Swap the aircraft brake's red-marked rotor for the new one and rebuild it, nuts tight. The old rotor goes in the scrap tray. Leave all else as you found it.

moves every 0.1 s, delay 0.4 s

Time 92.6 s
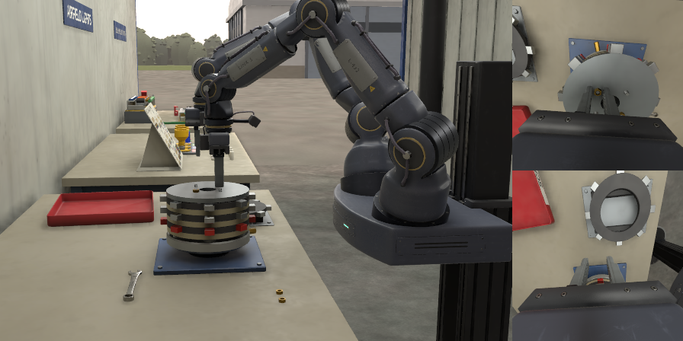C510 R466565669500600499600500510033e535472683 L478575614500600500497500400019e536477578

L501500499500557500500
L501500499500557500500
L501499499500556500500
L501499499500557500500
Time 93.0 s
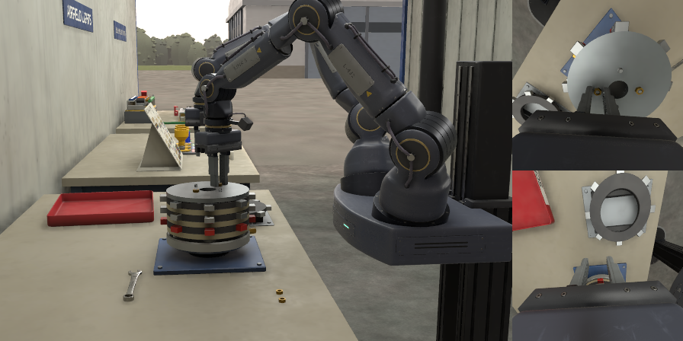C510 R466565669500600499600500510033e535472683 L478575614500600500422500437019e531478571

L502500500501557500500
L501500500501557500500
L501499499500557500500
L501499499500558501500
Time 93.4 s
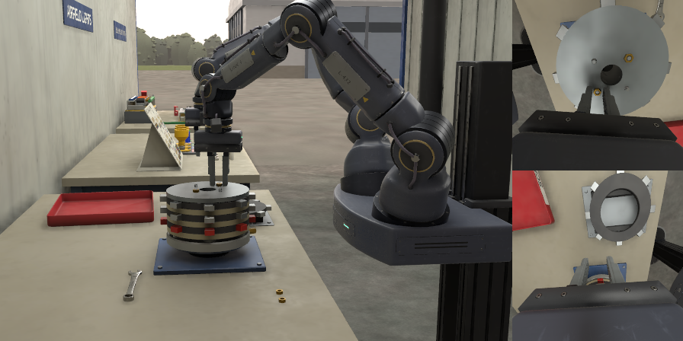C510 R466565669500600499600500510033e535472683 L478575613500600500402500519019e527480564

L501499499500553501490
L502500499500533500500
hold
L501499500
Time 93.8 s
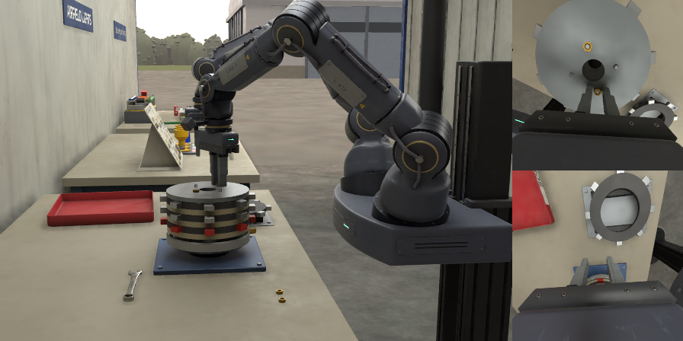C510 R466565669500600499600500510033e535472683 L478575614500600500452500588019e523484558

hold
hold
L501499499500500500495
hold
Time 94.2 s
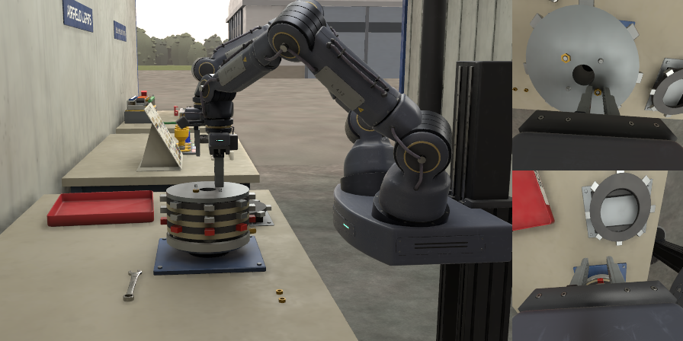C510 R466565669500600500600500510033e535472683 L478575614500600500490500600017e521486555

L501499499500496500504
L501499499500476500500
L501499499500454500500
L501499499500445500500
L501499499500444500500
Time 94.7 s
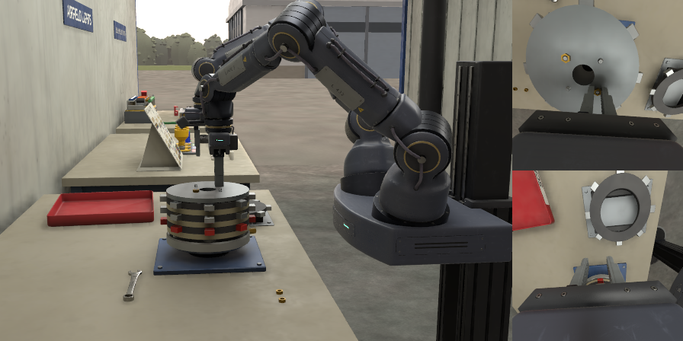C510 R466565669500600500600500510033e535472683 L478575614500600500489500599012e521486555

L501499499500443500500
L501499499499443500500
L501499499499442500500
L501499499500442500500
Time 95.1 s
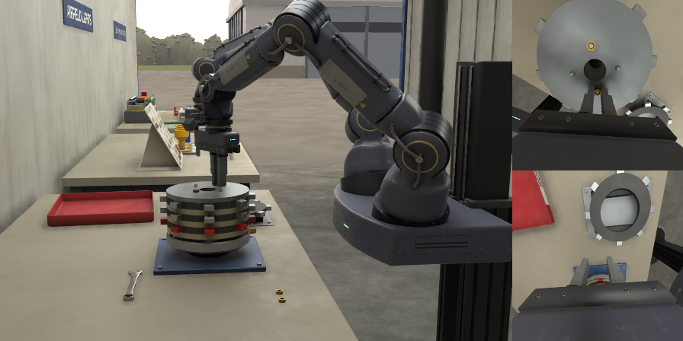C510 R466565669500600500600500510033e535472683 L478575614500600500429500570012e523484558

L501499499500444500500
L501499499500443500500e511494519
L501499499500443500500
L501499499499442500500
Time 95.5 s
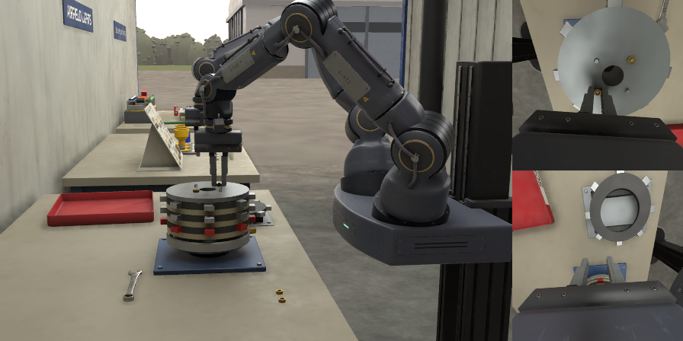C510 R466565669500600500600500510033e535472683 L478575614500600500400500491012e527480564

L501499499499443500500
L501499499500444500500
L501499499500443501500
L501499499500444501500
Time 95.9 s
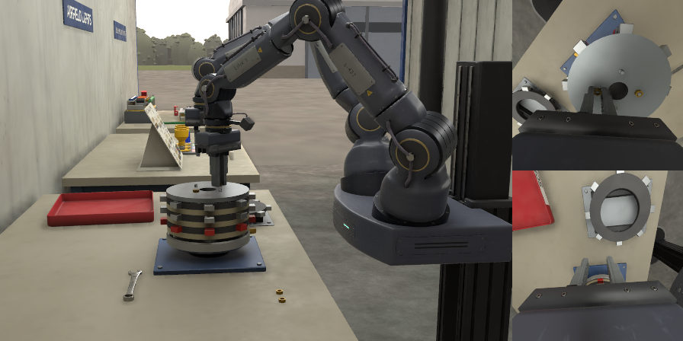C510 R466565669500600500600500510033e535472683 L478575614500600500443500418012e532477572

L501499499500442500500
L501499499500443500500
L501499499500444500500
L501499499500442500500
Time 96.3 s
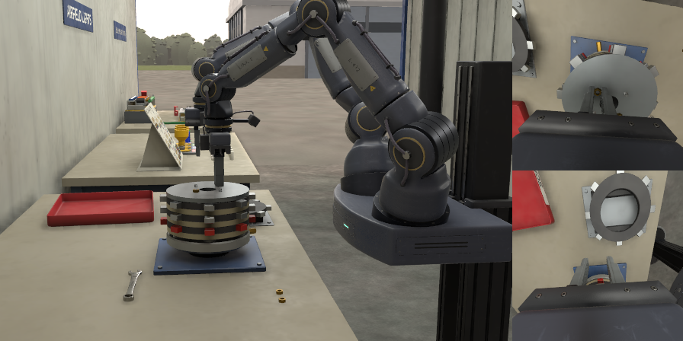C510 R466565669500600500600500510033e535472683 L478575614500600500526500403012e536476579

L501499499500444500500
L501499499500443500500
L501499499499444500500
L501499499499448500510
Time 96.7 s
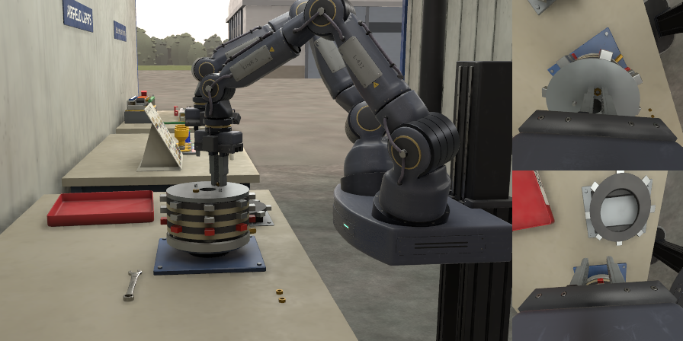C510 R466565669500600500600500510033e535472683 L478575614501600500591500458012e540477587

L501499499500466501507
L501499499500489501500
hold
hold
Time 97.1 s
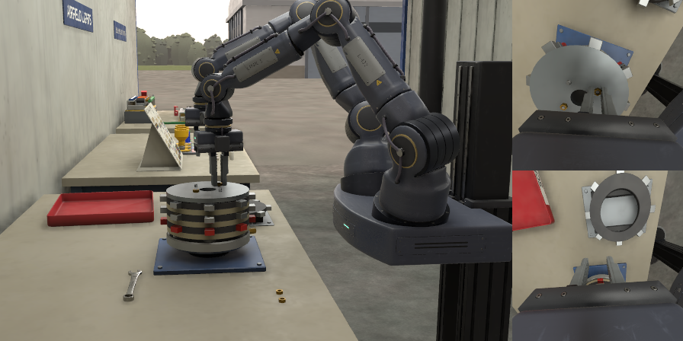C510 R466565669500600500600500510033e535472683 L478575614501600500591499542012e544479595

hold
L501499499500504500500
L501499499500524500500
L501500499500546500500
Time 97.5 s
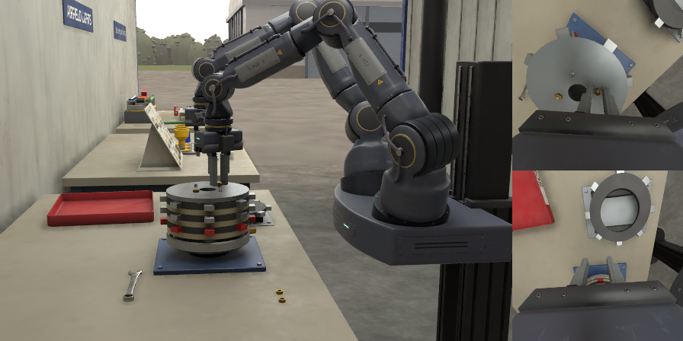C510 R466565669500600500600500510033e535472683 L478575614500600500581500559019e546480598

L501500499500555500500
L501499499500558500500
L501498499500558500500
L502499499501557500500
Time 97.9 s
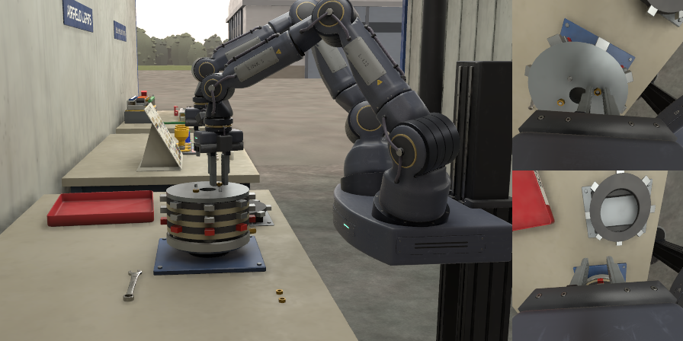C510 R466565669500600499600500510033e535472683 L478575614500600500593500537019e545479596

L501499500501558500500
L501499499500557500500
L501499499500558500500
L502500499500557500500e491502486
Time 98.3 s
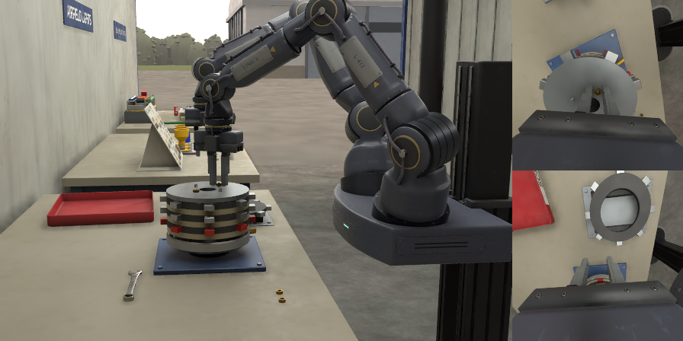C510 R466565669500600499600500510033e535472683 L478575614500600500588500452019e541477588

L501500499500556500500
L501499499500556500500
L501499499500558500500
L501499499500558500500
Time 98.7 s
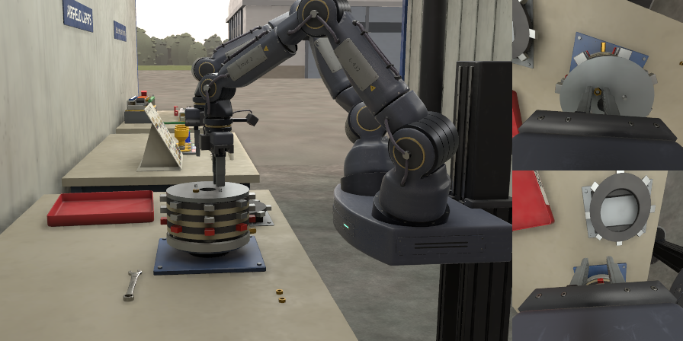C510 R466565669500600499600500510033e535472683 L478575614500600500519500402019e536476579

L501499499500557500500
L501499499500557500500
L502500499500556500500
L502500500501557500500
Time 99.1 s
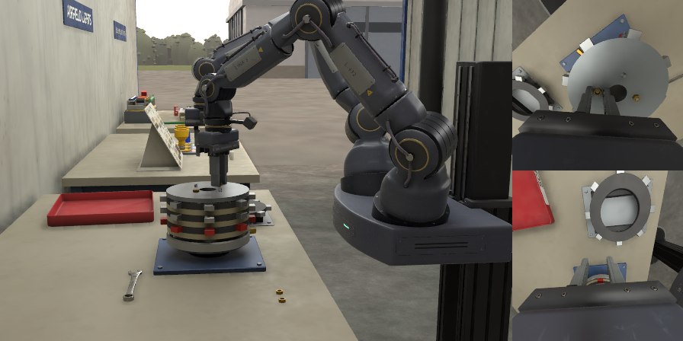C510 R466565669500600499600500510033e535472683 L478575614500600500437500422019e533477572

L501500500501556500500
L501499499500558500500
L501499499500556500500
L501499499500558500500
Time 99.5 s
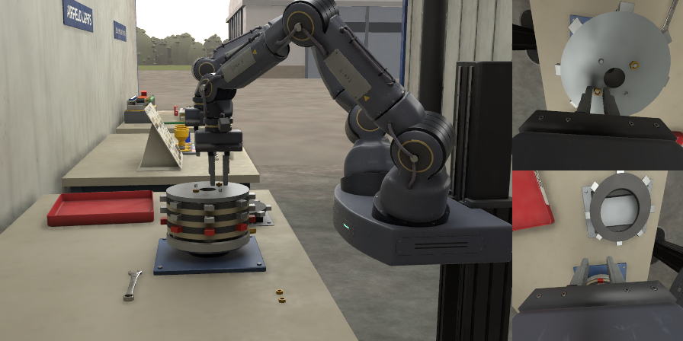C510 R466565669500600499600500510033e535472683 L478575614500600500400500497019e528480566

L501500499500558501500
L501500499500553501490
L502499499500532500500
L501499499500511499500
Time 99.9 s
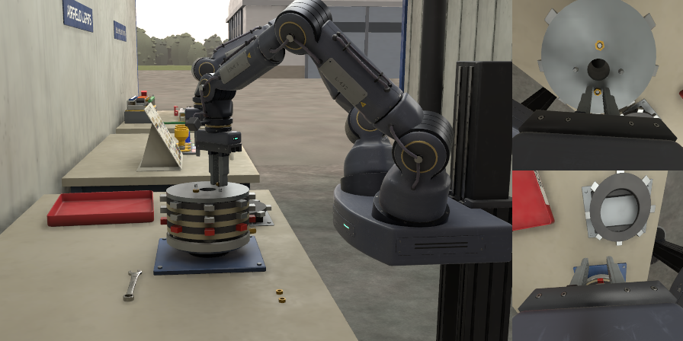C510 R466565669500600499600500510033e535472683 L478575614500600500434500575019e524483559

L501499500
hold
hold
hold
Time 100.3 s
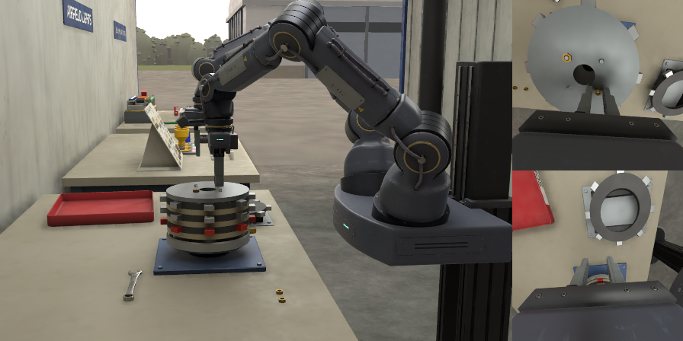C510 R466565669500600500600500510033e535472683 L478575613500600500490500599019e521486555

hold
hold
L501499499501500501495
hold
